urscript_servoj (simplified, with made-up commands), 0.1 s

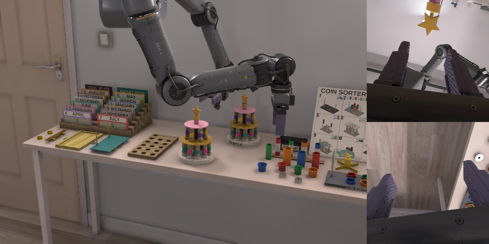R joints 13 -4 -21 89 6 -103 15, 483 -87 287, 0 0 -100, 0 100 0, 94. L joints 47 49 -132 48 -7 100 8, 226 386 237, -41 -91 -9, 91 -41 -4, 50. Torso joints 786. Base. Camera 309 -1626 824, -9 94 -32, 100 9 -1
right: servoj([0.2339, -0.0671, -0.3714, 1.5469, 0.1091, -1.7898, 0.2699])
right: rq_move(0)
left: servoj([0.8246, 0.8592, -2.3045, 0.8312, -0.1145, 1.7422, 0.1347])
left: rq_move(119)
set_torso([0.786])
set_base([0.000, 0.000, 0.0000])

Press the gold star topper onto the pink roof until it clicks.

right: servoj([0.2337, -0.0664, -0.3716, 1.5475, 0.1091, -1.7907, 0.2700])
left: servoj([0.8758, 0.8885, -2.3419, 0.8568, -0.1103, 1.7645, 0.1426])
